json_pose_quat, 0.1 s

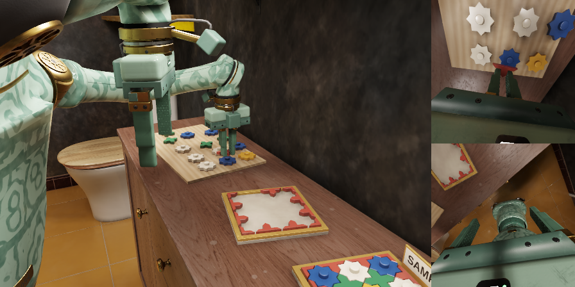R 412 3 1000, 0 0 -100, 0 -100 0, 110. L 506 417 814, 0 1 -100, 90 44 0, 13. Base. Camera 515 -450 1169, -4 93 -36, 100 4 -3
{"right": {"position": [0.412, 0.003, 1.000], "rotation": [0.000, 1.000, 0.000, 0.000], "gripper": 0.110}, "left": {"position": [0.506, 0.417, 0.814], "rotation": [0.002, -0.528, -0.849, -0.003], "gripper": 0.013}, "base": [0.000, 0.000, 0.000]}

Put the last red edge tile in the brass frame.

{"left": {"position": [0.523, 0.364, 0.813], "rotation": [-0.002, -0.560, -0.828, -0.004], "gripper": 0.000}}
